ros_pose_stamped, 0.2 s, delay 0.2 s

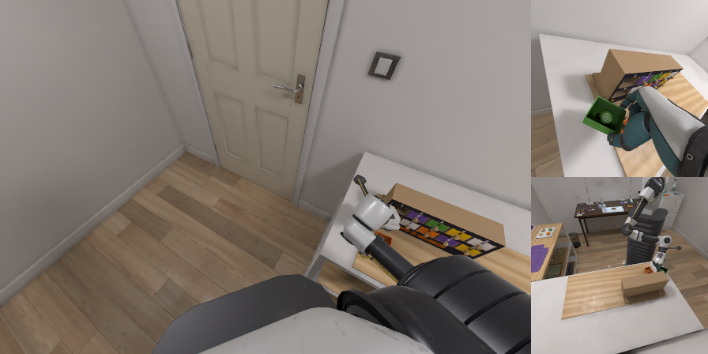R 259 -482 89, 18 -4 -98, -13 -99 2, 31, tips 15 15 124, 15 76 125, 7 45 63, -10 43 56, -22 42 51. Base. Camera 61 -29 745, 59 -19 -78, -31 -95 0
pose: {position: {x: 0.2591, y: -0.4819, z: 0.0891}, orientation: {x: 0.993, y: -0.064, z: 0.093, w: 0.016}}
gripper: {position: 0.0306}
thumb: {thumb_x: 0.0146, thumb_y: 0.0147, thumb_z: 0.1243}
index: {index_x: 0.0150, index_y: 0.0756, index_z: 0.1251}
middle: {middle_x: 0.0067, middle_y: 0.0450, middle_z: 0.0625}
ring: {ring_x: -0.0104, ring_y: 0.0432, ring_z: 0.0558}
little: {little_x: -0.0219, little_y: 0.0416, little_z: 0.0513}
base: {forward: 0.0000, left: 0.0000, turn_left: 0.000}

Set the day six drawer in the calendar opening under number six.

pose: {position: {x: 0.2141, y: -0.5042, z: 0.0798}, orientation: {x: 0.936, y: -0.340, z: 0.081, w: 0.036}}
gripper: {position: 0.0152}
thumb: {thumb_x: 0.0161, thumb_y: 0.0302, thumb_z: 0.1224}
index: {index_x: 0.0170, index_y: 0.0608, index_z: 0.1225}
middle: {middle_x: 0.0067, middle_y: 0.0451, middle_z: 0.0625}
ring: {ring_x: -0.0106, ring_y: 0.0435, ring_z: 0.0554}
little: {little_x: -0.0212, little_y: 0.0408, little_z: 0.0515}
base: {forward: -0.0002, left: -0.0001, turn_left: 0.000}
